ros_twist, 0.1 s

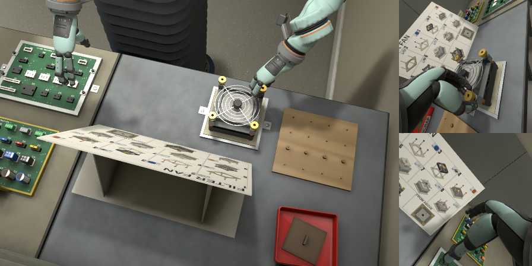R 462 15 245, 0 0 -100, 100 0 0, 81, tips 13 -10 103, 18 89 104, 3 90 105. L 335 417 98, -1 2 -100, -81 59 2, 22, tips 12 -22 104, 20 -57 105, 5 -56 105. Base. Camera 841 386 933, -38 -10 -92, -25 97 0

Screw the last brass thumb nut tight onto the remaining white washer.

right_twist: {linear: {x: 0.004, y: 0.000, z: -0.002}, angular: {x: 0.00, y: 0.00, z: 0.00}}
right_gripper: {position: 0.081}
right_thumb: {thumb_x: 0.000, thumb_y: 0.000, thumb_z: 0.000}
right_index: {index_x: 0.000, index_y: 0.000, index_z: 0.000}
right_middle: {middle_x: 0.000, middle_y: 0.000, middle_z: 0.000}
left_twist: {linear: {x: 0.003, y: -0.010, z: -0.003}, angular: {x: -0.02, y: -0.02, z: 1.81}}
left_gripper: {position: 0.022}
left_thumb: {thumb_x: 0.000, thumb_y: 0.000, thumb_z: 0.000}
left_index: {index_x: 0.000, index_y: 0.000, index_z: 0.000}
left_middle: {middle_x: 0.000, middle_y: 0.000, middle_z: 0.000}
cmd_vel: {linear: {x: 0.000, y: 0.000}, angular: {z: 0.00}}
